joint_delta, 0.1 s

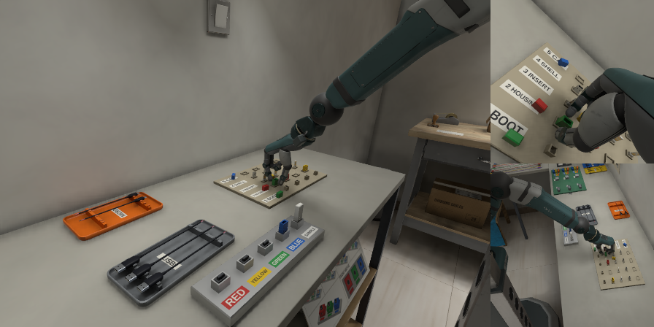R joints 93 34 101 8 0, 38 -609 29, 0 0 -100, -6 -100 0, 9, tips 15 29 124, 15 64 125, 6 43 74. Torso joints 517. Base. Camera 632 -226 328, -72 -60 -35, -65 76 5

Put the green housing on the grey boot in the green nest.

R501500500500500496t500504500i500497500m500500500 B500500500
